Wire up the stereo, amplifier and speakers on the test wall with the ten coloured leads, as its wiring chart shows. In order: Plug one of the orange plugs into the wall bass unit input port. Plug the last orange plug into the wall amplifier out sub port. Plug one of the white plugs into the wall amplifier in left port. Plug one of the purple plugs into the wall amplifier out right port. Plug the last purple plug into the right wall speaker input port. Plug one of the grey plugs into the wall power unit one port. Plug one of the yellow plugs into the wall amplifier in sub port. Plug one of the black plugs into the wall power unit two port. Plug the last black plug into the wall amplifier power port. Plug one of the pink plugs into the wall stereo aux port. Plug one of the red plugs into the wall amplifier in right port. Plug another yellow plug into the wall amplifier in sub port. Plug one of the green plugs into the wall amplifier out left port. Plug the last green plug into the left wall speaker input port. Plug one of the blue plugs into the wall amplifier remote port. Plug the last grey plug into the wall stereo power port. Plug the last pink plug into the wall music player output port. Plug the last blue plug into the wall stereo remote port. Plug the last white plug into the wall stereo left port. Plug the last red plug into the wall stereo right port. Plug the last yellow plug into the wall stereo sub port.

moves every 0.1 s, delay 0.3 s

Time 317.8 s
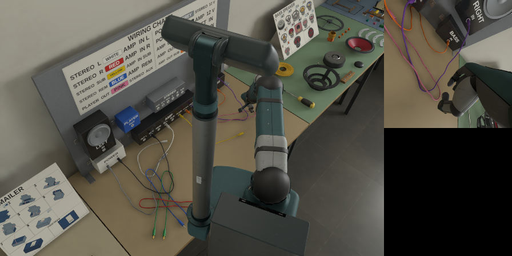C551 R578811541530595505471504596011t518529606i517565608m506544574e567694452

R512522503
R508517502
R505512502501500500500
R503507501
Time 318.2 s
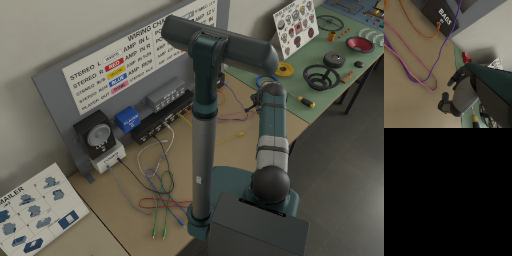C551 R588820544526596504482501598011t518529606i517565608m506544574e573704453

R502503500500500500500
R501501500
hold
hold
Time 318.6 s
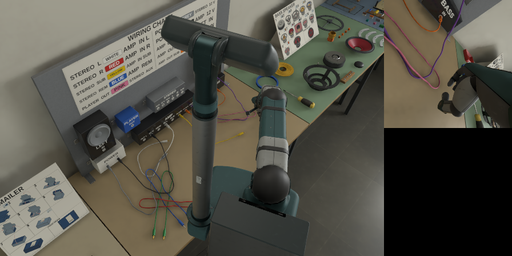C551 R590824545527596504483500599011t518529606i517565608m506544574e574711453

R499500500
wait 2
R495508500
R490516499500500501500
R491519499
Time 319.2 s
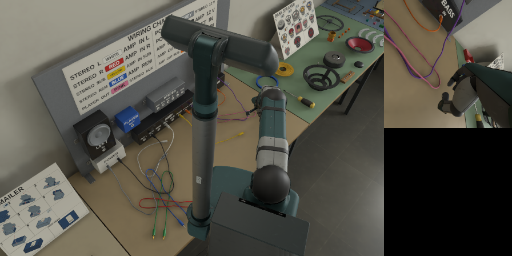C551 R590825545527596504483501599011t518529606i517565608m506544574e574711453

R495518499
R498515499
R499511500t500505500i501495500
hold
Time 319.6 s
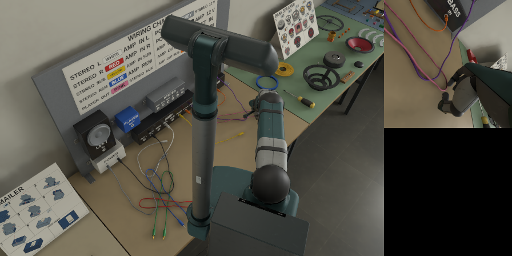C551 R587831545526597504483501598011t518529606i517565608m506544574e573716453

R500502499500500500500i501495500
R499502499i500495500
Rt500501500i500495500
Rt500502500
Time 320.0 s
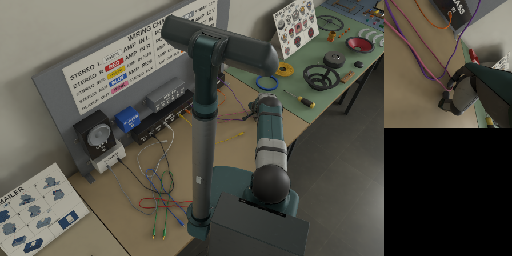C551 R587834545525597504483500598005t518533606i518561608m506544574e572721453

R501502499t500503500i501496500
Rt500503500i501496501
Rt500503500i500496501
R501502498t500503500i500496500
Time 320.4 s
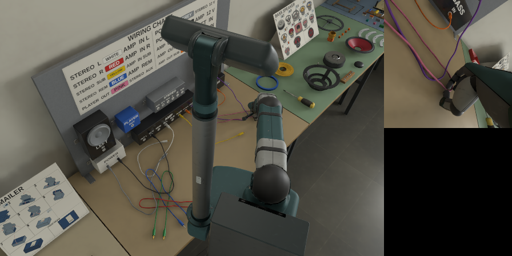C551 R586835545525597505482500598000t518535606i519556607m506544574e572721453

Rt500503500i500496500
Rt500504499i501496499
Rt500505500i501495499
Rt500502499i500498499
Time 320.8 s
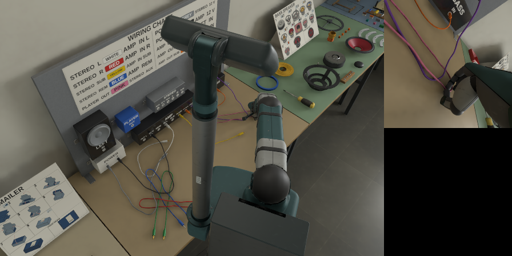C551 R586834545525597505482500598000t518537607i519553608m506544574e572721453

Rt500505497i501495497m500500498
R501503499t500508495i501493495m500500497
R501502499m500500497
R503496499m500500497
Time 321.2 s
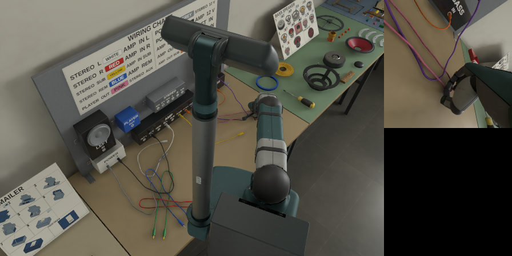C551 R586834545525597505483500598000t518538607i519552608m506544574e572721453

R505490500500501500500t501507496m500500497
R506481501500503501500i501494497m500500497
R505473501499504503500t500504498i501495498m500500497
R506465501498507505500i501496498m500500497
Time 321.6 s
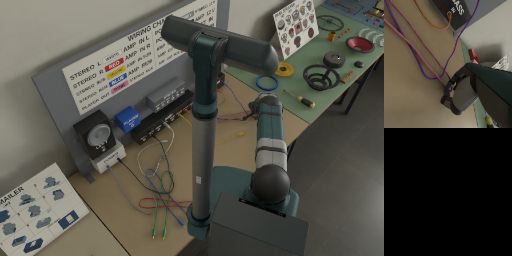C551 R587833545526597504483500598000t518538607i519552608m506544570e572720453

R508458502498510507500m500500497
R510452502497512508500
R511447502497513509500i501495497m500501499
R510444501497514510500t501506497m500501499
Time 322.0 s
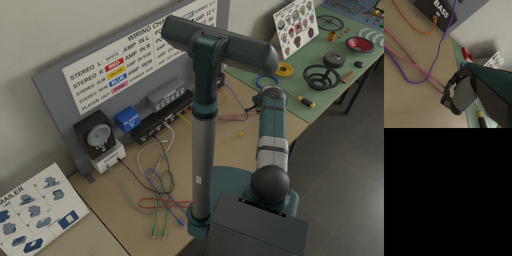C551 R589820545520598501491501600000t518538607i519552608m507544566e574710453

R508444501498516510500i501494496m500501498
R505444501499518512500t501507496i501493496
R503443500500521513500
R501443499500522514500
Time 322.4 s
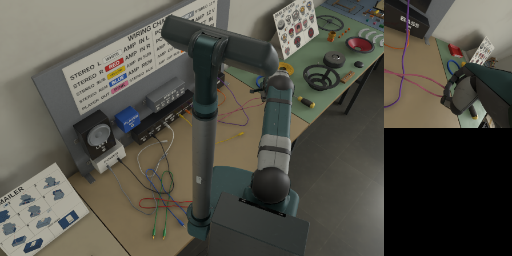C551 R593797546506600495512504599000t518538607i520552608m507545565e576693450

R499444499500523514500
R497445498501523514500
R497444498501523514500
R496444498501523514500
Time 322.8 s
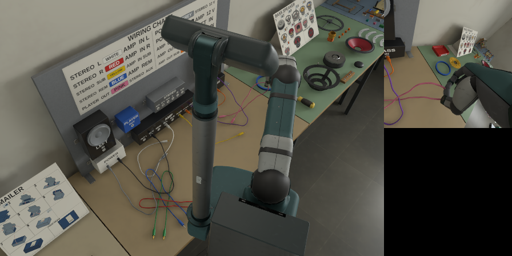C551 R593772546484599498541509591000t518538607i520552608m507545563e576677445

R494446496501522514500
R488452488499521514500
R480460478498519513500
R472476468496514511500
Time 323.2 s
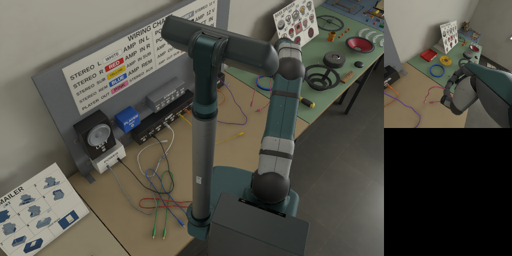C551 R590748545464593509567519572000t518538607i520552608m507545563e575664437

R466491461494509508500
R463500458494506507500
R463502457494504506500
R463502457493503505500
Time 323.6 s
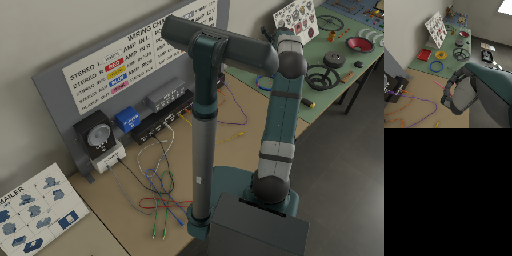C551 R580733534451586517578534552000t518538607i520552608m507545563e570651427

R462503457492503505500
R462503457492503504500
R462503457493503504500
R462502457493502503500
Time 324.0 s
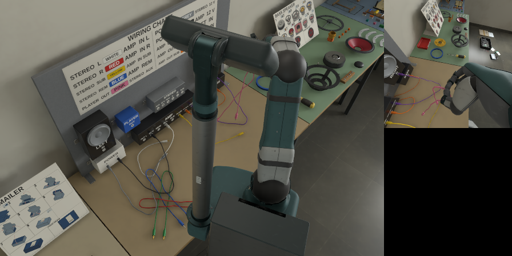C551 R565733516445583514579545543000t518538607i520552608m507545563e564641415

R462502457492501503500
R461503457492501502500
R461503457493500502500
R461502457493499501500
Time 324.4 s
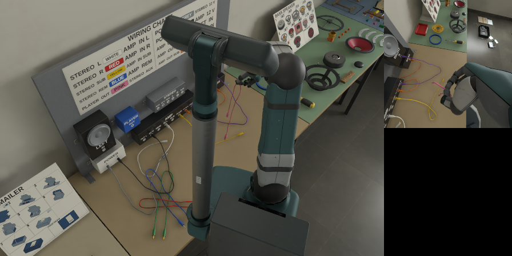C551 R548734497441580509578553534000t518538607i520552608m507545563e559635403

R461502458492499501500
R461502458492498500500
R463502460493497500500
R467502463494497499500
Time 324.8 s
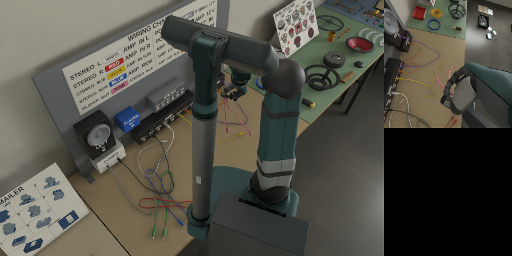C551 R532735478439579501576559527000t518538607i520552608m507545563e556631393

R469502466494497499500
R472501470495497499500
R476501474496497499500
R480501479497496499500
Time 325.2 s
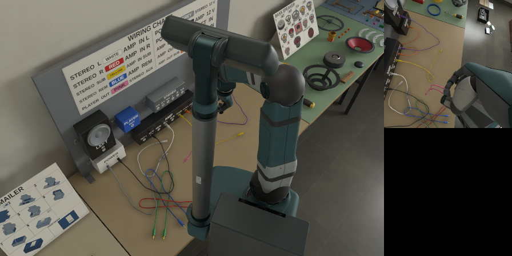C551 R518736461439579492576561523000t518538607i520552608m507545563e554629385

R484501482497497499500
R488501486497498499500
R491501490498498499500t500504498i500496498
R495500495m500500501
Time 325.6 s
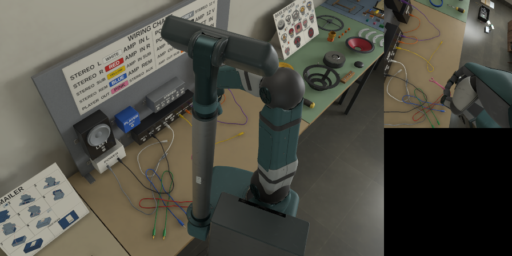C551 R508736450441580485576561523000t518538607i520552608m507545563e553629382

Rm500499502
hold
hold
Rm500500501
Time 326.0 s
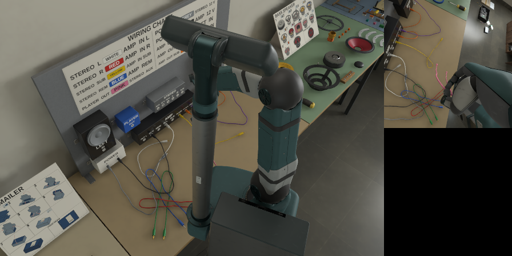C551 R505736446442580482577560523000t518538607i519552609m507545563e552629381

R501500500
R501500501
hold
hold
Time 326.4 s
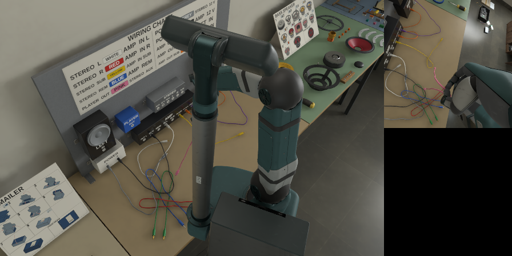C551 R505736446442580482576560523000t518538607i519552609m507544565e552629381

hold
R502508501
R505517502
R508525503
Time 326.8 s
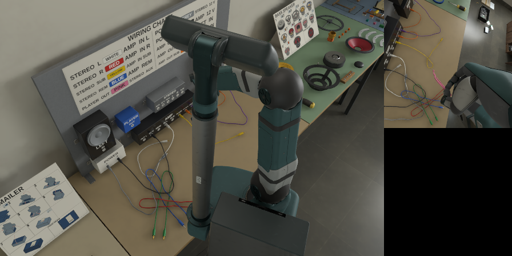C551 R505736447442580482576560523000t518538607i519552609m507544565e552629382

R511531503
R514537504i501496497
R517540506502500501500t501505497i501495497
R525538510505499502500t501506497m500501499
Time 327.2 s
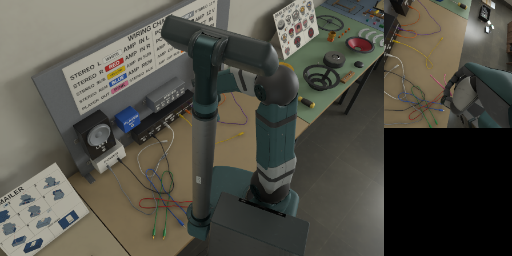C551 R507745448443580482576560523000t518538607i519552609m507544565e550629385

R532534512508498503500i501494496m500501498
R537529513510497502500t501507496
R540528515511496502500i502493496
R539528516513497501500m500500499
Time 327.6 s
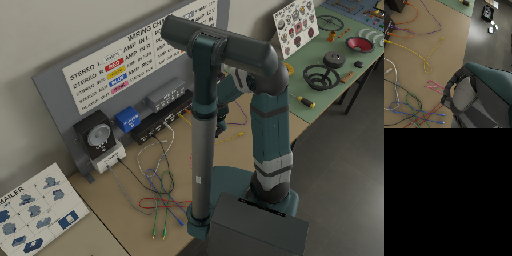C551 R516761451441580485575560527000t518538607i519552608m507545565e547633396

R539529515514498500500
R539531514515499499500t500508496
R539532514516499498500
R539532514516500497500
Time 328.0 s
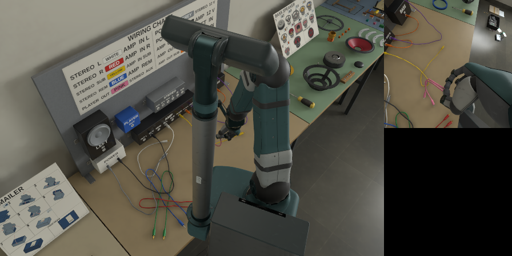C551 R532774458440580496572556541000t519538607i522551608m507545563e551636406

R539532513516500496500
R538534512516501495500
R536535511516503495500
R535536510517504495500
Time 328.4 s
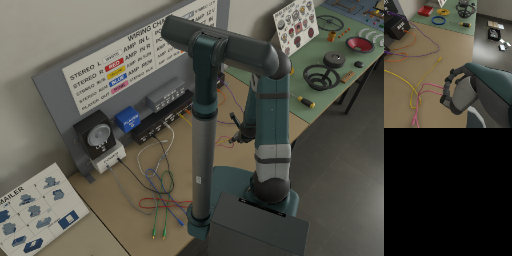C551 R547788465443581513573543553000t519538607i523551608m507545563e557646422

R534537509517505495500
R534537509516505495500
R533537509515506494500
R532535509513506495500
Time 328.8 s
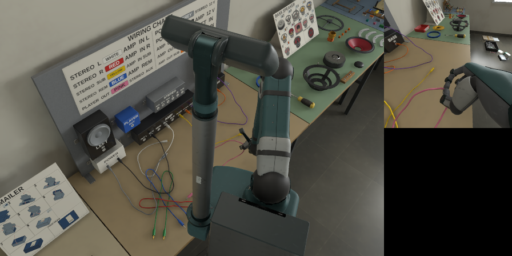C551 R562804470450580534578524558000t519538607i523551608m507545563e566666440

R530532509510506496500
R527527508507506497500
R524524507506505498500
R518521506504504499500
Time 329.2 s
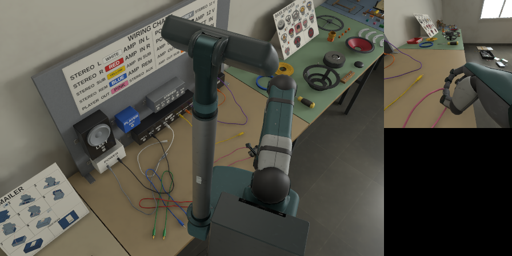C551 R575819475460575553584507554000t519538607i523551608m507545563e577692450

R512518504503503499500
R504514500502501499500t499507496
R498510498t499506497i497496497
Rt499501498i497500498m500499502
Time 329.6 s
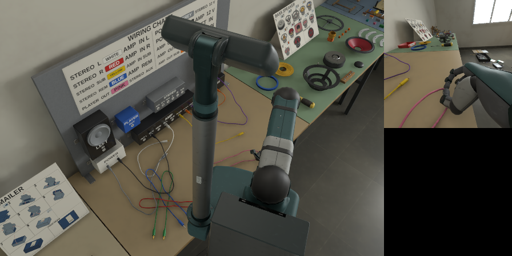C551 R584829478465571561587501549000t519538607i523551608m507545563e584707450

R499501499500500500500t499492499i497510499m500499506
Rt499487500i497517499m500499510
Ri497517500m500500509
Rt499491501
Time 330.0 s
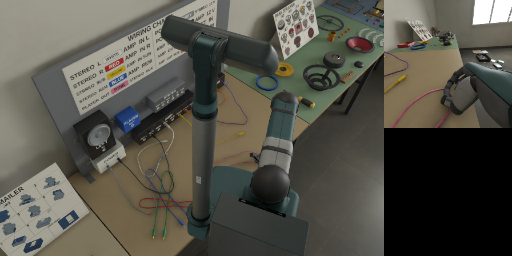C551 R584833478465571562587500549000t518538607i520552608m507544564e585713450

Rt500496499
Rt500498499
hold
R500498500
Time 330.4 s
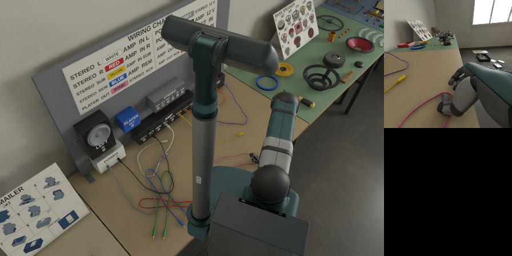C551 R584833478465571562587500549017t517524607i517570607m507544574e585713450

R500495500
R500490500
R500484500
R500475500
R500471500
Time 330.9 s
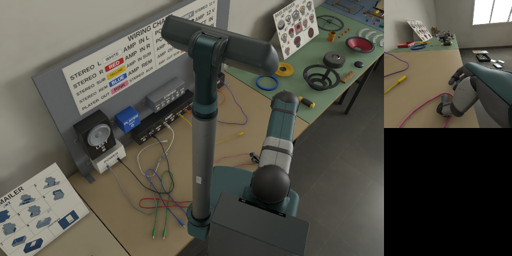C551 R584832478465571562587500549019t517524606i517570607m507544574e585712450

R500481500
hold
R500499501
hold
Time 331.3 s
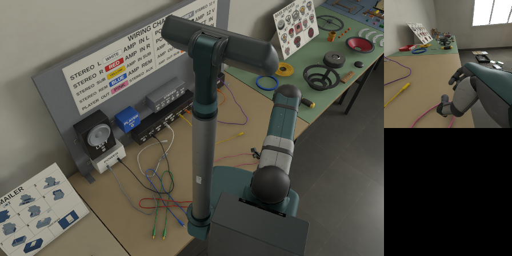C551 R584822478465571562587500549019t517524606i517570607m507544574e585702450

R498499500500499499500t501505500i501495500
R492499499498496497500
R485497498497492495500
R479496496496489493500t500498500i499500500
